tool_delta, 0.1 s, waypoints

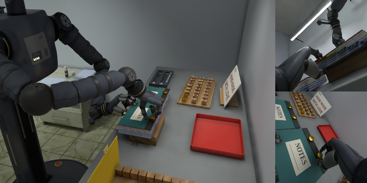R 48 542 850, -1 100 0, 95 1 30, 15, tips 15 26 124, 15 68 126, 7 43 70, -10 40 62, -22 40 55. L -27 585 992, 94 17 -30, -16 99 4, 34, tips 15 -21 124, 23 -71 125, 7 -71 125, -11 -43 55, -22 -42 51. Base. Camera 1433, -1 45 89, 100 2 0

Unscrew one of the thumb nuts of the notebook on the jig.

R500501500500500570501t500500500i500499500m499501503r500500502l500500502 L500499499498500500486t505454478i498522493m499520492r501500499l500500500 B500500500
